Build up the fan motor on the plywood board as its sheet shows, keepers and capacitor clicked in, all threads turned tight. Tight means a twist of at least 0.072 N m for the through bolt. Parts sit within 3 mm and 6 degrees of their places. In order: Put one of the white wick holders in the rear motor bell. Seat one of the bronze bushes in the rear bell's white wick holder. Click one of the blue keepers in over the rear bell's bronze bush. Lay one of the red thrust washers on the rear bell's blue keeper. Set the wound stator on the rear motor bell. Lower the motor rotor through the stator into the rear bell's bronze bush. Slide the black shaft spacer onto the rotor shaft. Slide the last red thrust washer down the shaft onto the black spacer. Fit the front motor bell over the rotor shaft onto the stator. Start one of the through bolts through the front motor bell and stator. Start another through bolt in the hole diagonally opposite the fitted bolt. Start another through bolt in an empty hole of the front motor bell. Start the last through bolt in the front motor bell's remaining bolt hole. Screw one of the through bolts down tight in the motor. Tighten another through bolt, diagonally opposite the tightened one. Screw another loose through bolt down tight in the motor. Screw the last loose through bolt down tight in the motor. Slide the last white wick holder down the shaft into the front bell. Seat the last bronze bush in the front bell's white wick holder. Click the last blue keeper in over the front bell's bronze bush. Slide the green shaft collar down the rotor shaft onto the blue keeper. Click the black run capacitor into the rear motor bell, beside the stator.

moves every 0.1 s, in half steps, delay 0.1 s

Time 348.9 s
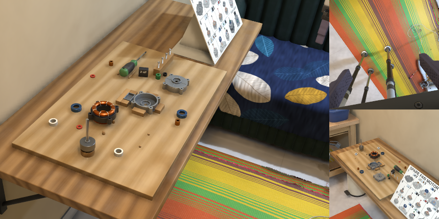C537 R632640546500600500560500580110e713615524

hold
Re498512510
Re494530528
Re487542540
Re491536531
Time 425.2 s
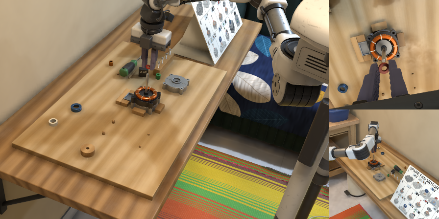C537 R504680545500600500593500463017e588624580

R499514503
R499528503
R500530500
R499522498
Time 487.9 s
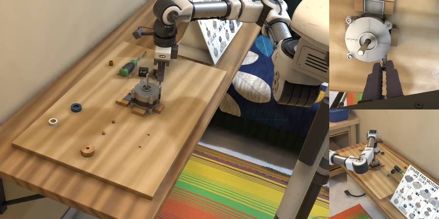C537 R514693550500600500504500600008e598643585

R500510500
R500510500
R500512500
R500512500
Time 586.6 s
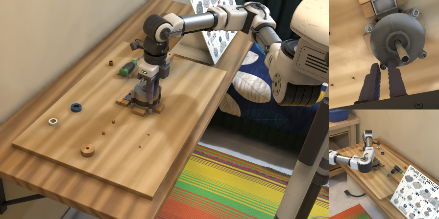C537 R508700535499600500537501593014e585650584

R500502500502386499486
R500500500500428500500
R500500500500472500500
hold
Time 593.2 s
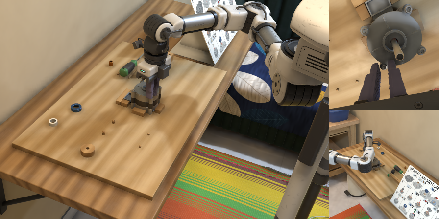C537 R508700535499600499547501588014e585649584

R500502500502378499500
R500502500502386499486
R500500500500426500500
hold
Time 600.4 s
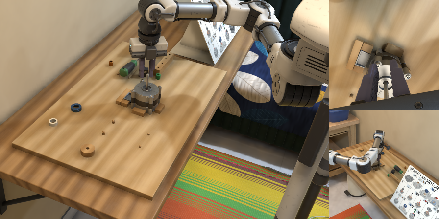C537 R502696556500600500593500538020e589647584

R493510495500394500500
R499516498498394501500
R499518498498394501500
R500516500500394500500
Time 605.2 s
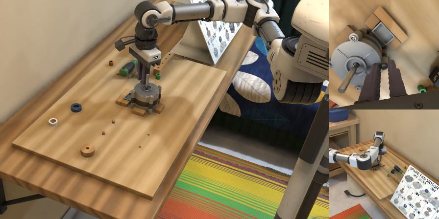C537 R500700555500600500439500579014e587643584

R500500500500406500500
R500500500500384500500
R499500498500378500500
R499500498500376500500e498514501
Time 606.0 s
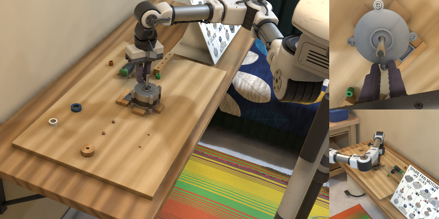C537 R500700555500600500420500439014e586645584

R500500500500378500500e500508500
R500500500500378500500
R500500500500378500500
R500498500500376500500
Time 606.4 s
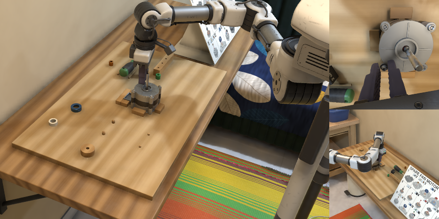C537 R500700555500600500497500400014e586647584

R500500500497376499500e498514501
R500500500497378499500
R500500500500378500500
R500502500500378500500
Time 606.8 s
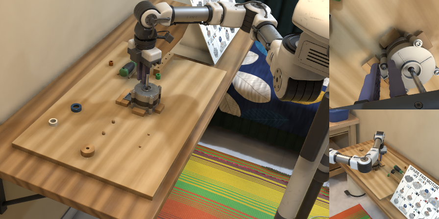C537 R500700555500600499576499435014e586648584

R500500500500378500500
R499500498498378501500e499508503
R500500500498378501500
R500500500500378500500
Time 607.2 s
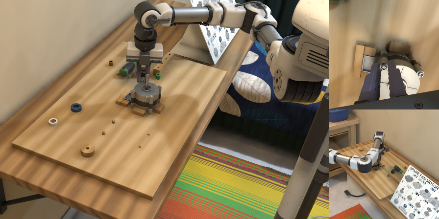C537 R500700555500600499598500518014e586649584

R500498500500378500500
R500500500500378500500e496506500
R500500500500378500500
R500500500500376500500
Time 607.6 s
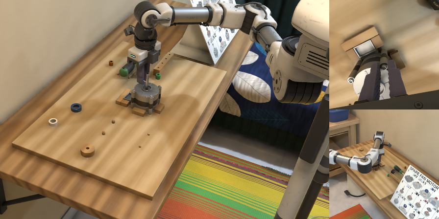C537 R500700555500600500548500588014e586649584

R500500500500384500486
R500500500500428500500
R500500500500472500500
hold
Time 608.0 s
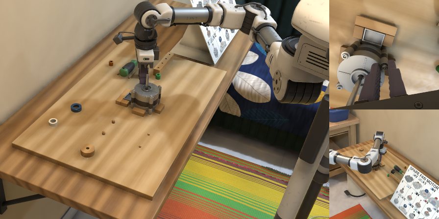C537 R500700555500600500484500599014e586650584

hold
hold
R500500500500510500500
R500500500500550500500
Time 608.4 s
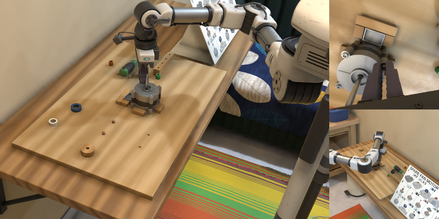C537 R500700555500600500484500599008e586650584

R500500500500594500500e498502501
R500500500500618500500
R500500500500622500500
R500500500500622500500
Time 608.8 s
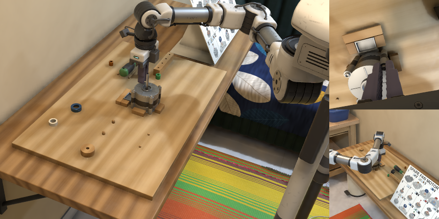C537 R500700555500600500549500587008e586650584

R500500500500622500500e498504501
R500500500500622500500
R500500500500622500500
R500500500500622500500
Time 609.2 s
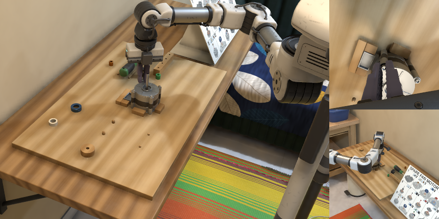C537 R500700555500600500599500517008e586650584

R500500500500622500500
R500500500500622500500
R500500500502622499500
R500500500502622499500e497496499
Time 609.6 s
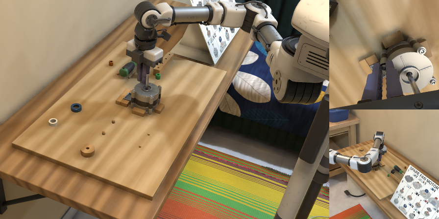C537 R500700555500600499575500434008e586648584

R500500500500622500500
R500500500500624500500
R500500500500624500500
R500500500500622500500e500498500
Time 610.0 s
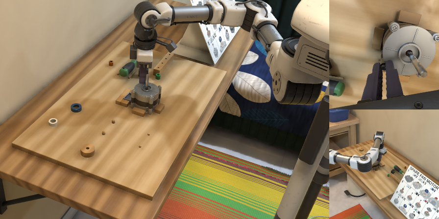C537 R500700555500600500495500400008e586647584

R500500500500622500500
R500500500500622500500
R500500500500622500500
R500500500502622499500e497494499
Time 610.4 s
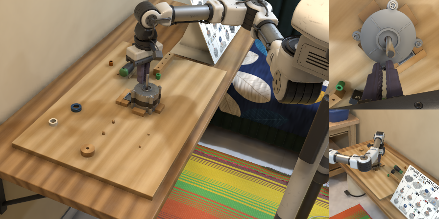C537 R500700555500600499420499441008e586646584

R500500500502622499500
R500500500500622500500
R500498500500622500500
R500498500500622500500
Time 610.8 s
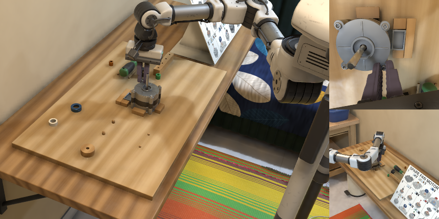C537 R500700555500600500403500525008e586644584

R500498500500614500500e500498500
R500498500500574500500
hold
hold
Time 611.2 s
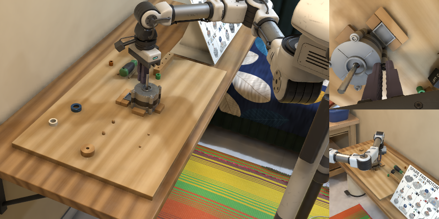C537 R500700555500600500439500579008e586643584

R500498500500500500500
hold
R500498500500500500510
R500498500500500500506
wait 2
R500500500500492500500
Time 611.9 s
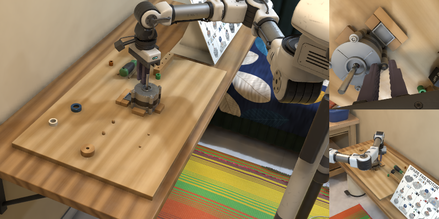C537 R500700555500600500439500579018e586643584

R500502500500450500500
R500502500500406500500
R500500500500384500500
R500500500500378500500
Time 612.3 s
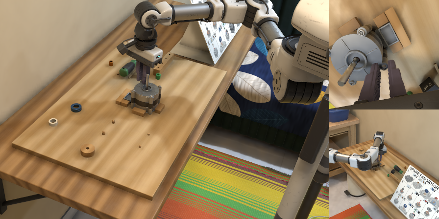C537 R500700555500600500416500554014e586644584

R500500500500376500500
R500500500500378500500e497512499
R500500500500378500500
R502500499500378500500
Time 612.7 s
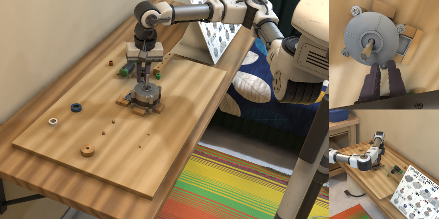C537 R500700555500600500405500469014e586645584

R500498500500378500500
R500500500500378500500
R500500500500378500500
R500500500500378500500
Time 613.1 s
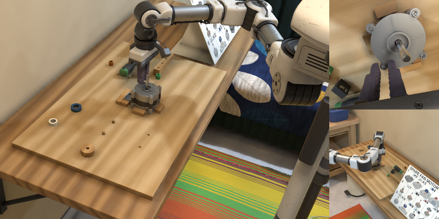C537 R500700555500600500465500406014e586646584

R500500500500378500500
R500500500499376498500
R500500500499376498500e498514501
R499500498498378501500
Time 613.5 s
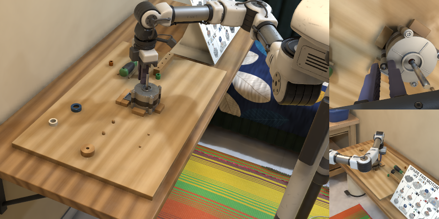C537 R500700555500600500551500414014e586647584

R499502498498378501500
R500504500500378500500
R500500500500378500500
R500498500500378500500
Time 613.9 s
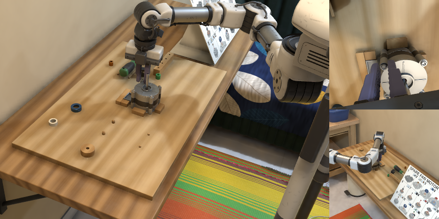C537 R500700555500600500599500486014e586649584

R500498500500378500500e501510502
R500500500500378500500
R500502500499378498500
R500500500500378500500
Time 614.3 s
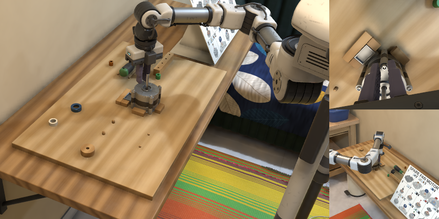C537 R500700555500600500574500568014e586650584

R500500500500378500500
R500500500500386500486
R500500500500426500500
hold
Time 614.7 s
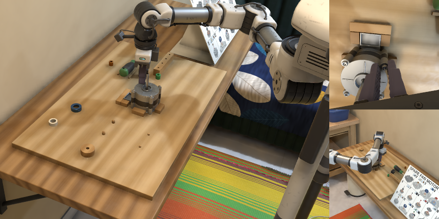C537 R500700555500600500496500600014e586650584

R500500500500496500500
hold
hold
R502500499500508500500
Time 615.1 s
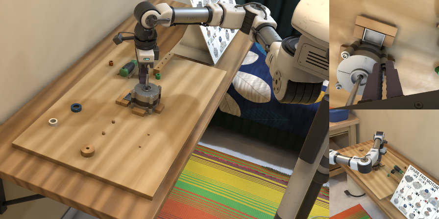C537 R500700555500600500483500599008e586650584

R502500499500550500500e501504502
R502500499500594500500
R502500499499618498500
R502500499500622500500
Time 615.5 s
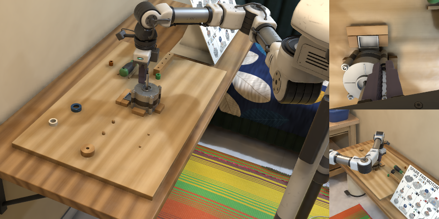C537 R500700555500600500528500596008e586650584

R502500499500624500500e498502501
R502500499500624500500
R501500497500624500500
R501500497500624500500
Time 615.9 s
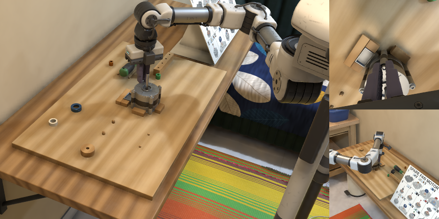C537 R500700556500600500592500539008e586649584

R499500498500624500500
R499500498500624500500
R499500498500622500500e500498500
R499500498500622500500
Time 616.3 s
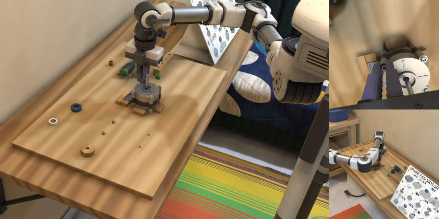C537 R500700555500600500588500452008e586648584

R499498498500624500500
R499498498500624500500e503498501
R499498498501624502500
R499498498501622502500
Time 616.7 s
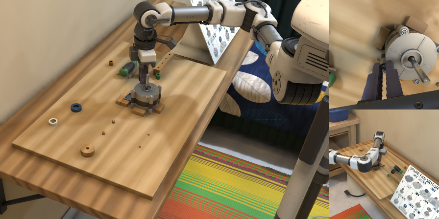C537 R500700555501600500518499402008e586647584

R499498498500622500500
R499498498500622500500e500496500
R500498500500622500500
R500498500500622500500
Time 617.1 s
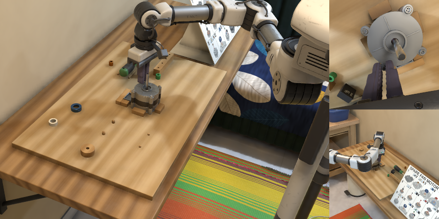C537 R500700555500600499435500424008e586646584

R500498500500624500500e500498500
R500498500502624499500
R500498500502622499500
R500498500500622500500
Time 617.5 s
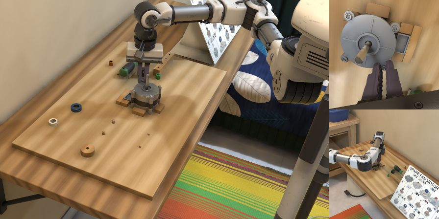C537 R500700555500600500400500503008e586645584

R500498500500622500500
R500498500500614500500
R500498500500572500500
R500498500500528500500
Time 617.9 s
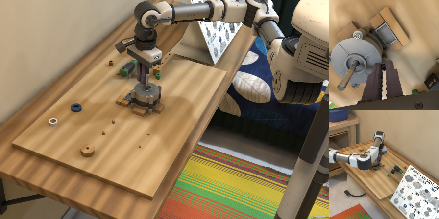C537 R500700555500600499435500576008e586643584

hold
hold
R500498500500500500510
R500498500500500500506
hold
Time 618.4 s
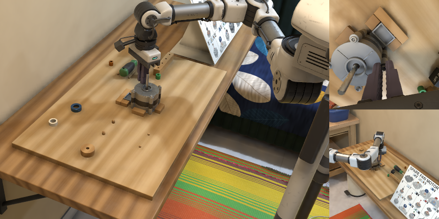C537 R500700555500600499439500579008e587642584

hold
R500500500500492500500
R500500500500450500500e497508499
R500500500500406500500
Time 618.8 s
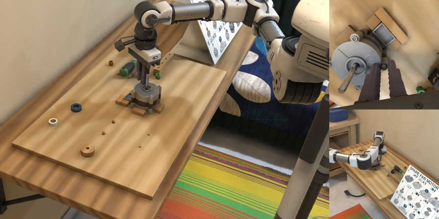C537 R500700555500600499434500575014e586642584

R500500500500382500500
R500500500500378500500
R502500499500378500500
R500500500500378500500e498514501
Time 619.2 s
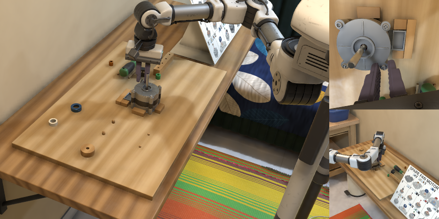C537 R500700555500600499400500501014e586644584

R500500500500378500500
R500502500500378500500
R500502500500378500500
R500500500500378500500
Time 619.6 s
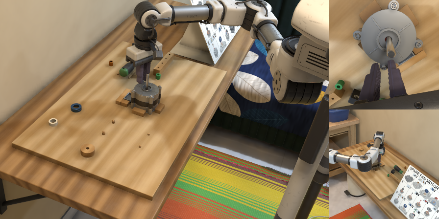C537 R500700555500600500436500423014e586646584

R500500500500376500500
R500500500498376501500e500510500
R500500500498378501500
R500500500500378500500
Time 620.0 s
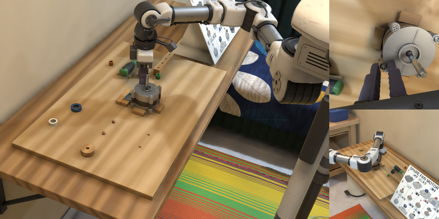C537 R500700555500600499520499402014e586647584

R500498500500378500500
R500500500500378500500
R500500500500378500500
R500500500500378500500e498512501
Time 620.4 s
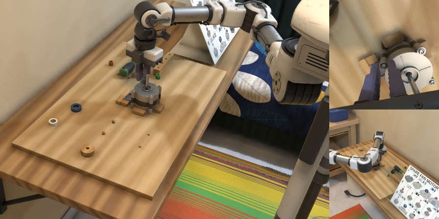C537 R500700555500600500589500454014e586648584

R500500500500378500500
R500502500500378500500
R500502500500378500500
R500500500499378498500
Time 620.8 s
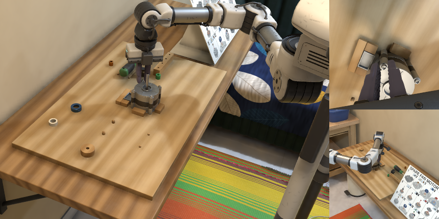C537 R500700555500600500592500540014e586649584

R500498500499378498500
R500500500500376500500e501506502
R500500500500376500500
R500500500500386500486
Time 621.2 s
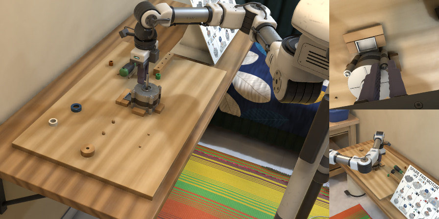C537 R500700555500600500526500597014e586649584

R500498500500428500500
R500500500500472500500
hold
hold
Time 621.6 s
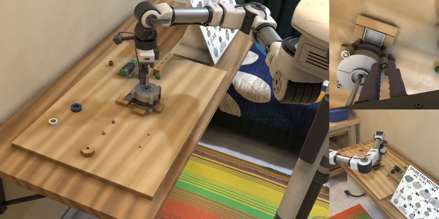C537 R500700555500600500483500598009e586650584

hold
R500500500500508500500
R500500500500550500500
R500500500500596500500e498502501
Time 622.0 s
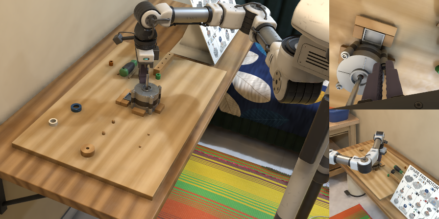C537 R500700555500600500488500599008e586650584

R500500500500618500500
R500500500500620500500
R500500500500622500500
R500500500500622500500e500500500
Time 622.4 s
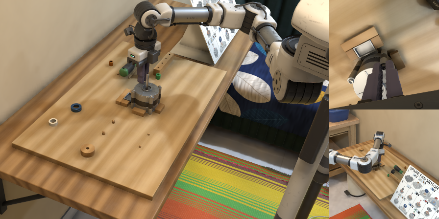C537 R500700555500600500566500575008e586649584

R500500500500622500500
R500500500500622500500
R500500500502622499500
R500500500502622499500e498502501
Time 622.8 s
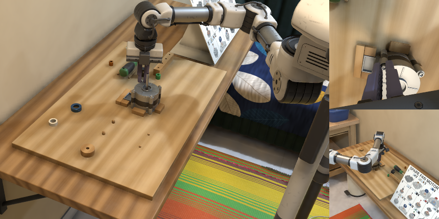C537 R500700555500600499600500495008e586649584

R500500500500624500500
R499500498500624500500
R500500500500622500500
R500500500500622500500
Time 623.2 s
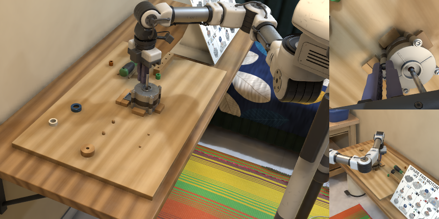C537 R500700555500600499559499419008e586649584

R500500500502622499500
R500500500502622499500
R500500500502622499500
R500500500500622500500e500500500
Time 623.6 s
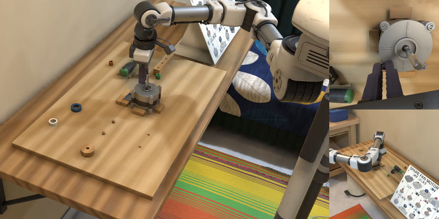C537 R500700555500600499474499403008e586647584

R500500500500622500500
R500500500502622499500
R500500500502622499500
R500500500502622499500
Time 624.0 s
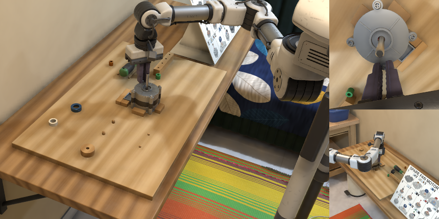C537 R500700555500600499409500459008e586646584

R500500500500622500500
R500500500500622500500
R500500500500624500500
R500500500500616500500e499494498
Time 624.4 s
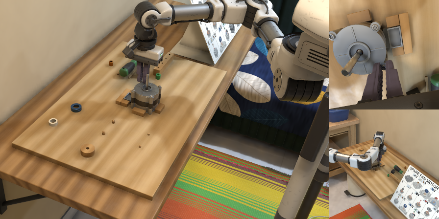C537 R500700555500600499411500545008e586644584

R500498500502572499500
R500498500500528500500
hold
R500498500500500500500
